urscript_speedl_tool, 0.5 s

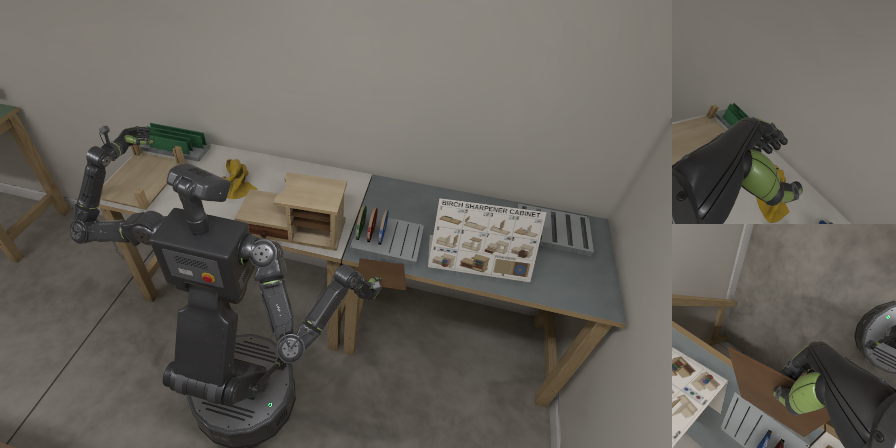R 176 1381 1049, 56 33 76, 5 90 -43, 0, tips 16 38 124, 22 51 126, 5 50 124, -12 47 121, -27 48 108. L -729 1068 1524, 85 26 46, 48 2 -88, 60, tips 15 -10 124, 21 -85 126, 4 -84 126, -13 -85 122, -28 -87 109. Base. Camera 1528, 1 71 70, 100 -1 0

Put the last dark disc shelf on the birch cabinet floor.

speedl(in_tool([0.000, 0.000, -0.001, 0.00, 0.00, 0.00]), a=5) # right
rq_move(255) # right
set_thumb([0.000, 0.000, 0.000]) # right
set_index([0.000, 0.000, 0.000]) # right
set_middle([0.000, 0.000, 0.000]) # right
set_ring([0.000, 0.000, 0.000]) # right
set_little([0.000, 0.000, 0.000]) # right
speedl(in_tool([0.000, -0.001, 0.000, 0.00, 0.00, 0.00]), a=5) # left
rq_move(96) # left
set_thumb([0.000, 0.000, 0.000]) # left
set_index([0.000, 0.000, 0.000]) # left
set_middle([0.000, 0.000, 0.000]) # left
set_ring([0.000, 0.000, 0.000]) # left
set_little([0.000, 0.000, 0.000]) # left
set_base([0.034, 0.268, 0.001])
